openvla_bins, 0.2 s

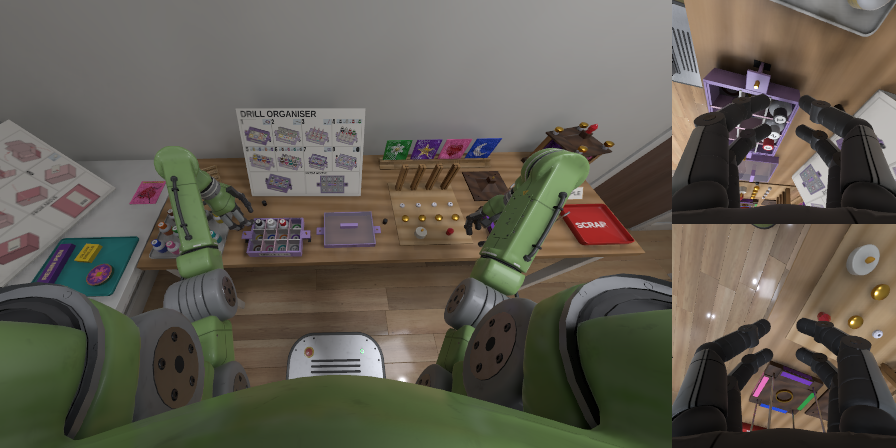R 418 31 647, 0 53 85, -50 -74 46, 26, tips 18 -21 146, 18 21 147, -18 21 147, -18 -21 147. L -291 -21 720, 25 44 86, -28 -82 50, 29, tips 18 22 147, 18 -22 146, -18 -22 147, -18 22 146. Base. Camera 685, 0 -53 -85

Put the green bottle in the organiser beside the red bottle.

128 128 128 128 128 128 53 128 128 128 128 128 128 128 128 128 128 128 128 85 131 127 124 116 135 58 128 128 128 128 128 128 128 128 128 128 128 128 128 128 128
